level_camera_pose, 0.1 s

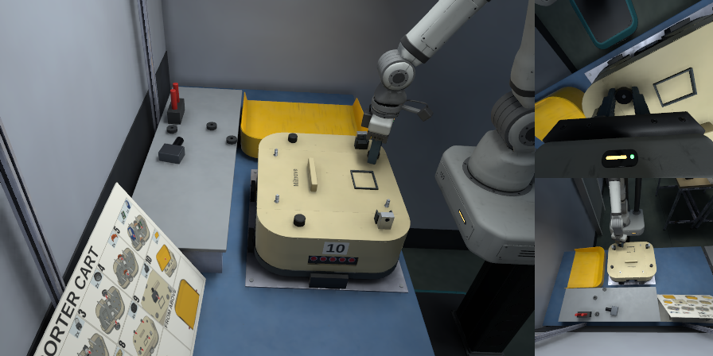R 297 613 865, 0 100 0, -38 0 -93, 29. Base. Camera 769, 4 63 78, 100 -6 0
R574653466500600500462500407029 B500500500

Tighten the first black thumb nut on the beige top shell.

R573653466500600500419500441019
